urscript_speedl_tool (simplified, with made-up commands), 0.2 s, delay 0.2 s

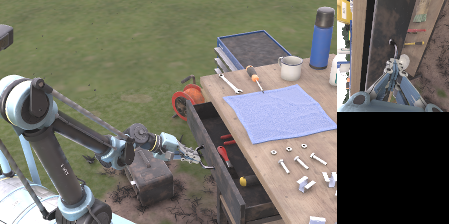R 26 1035 1247, 80 57 20, -55 82 -13, 0. Camera 1849, -4 55 83, 100 7 0

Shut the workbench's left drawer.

speedl(in_tool([0.001, -0.101, 0.166, 0.20, 0.01, -0.01]), a=5)
rq_move(255)
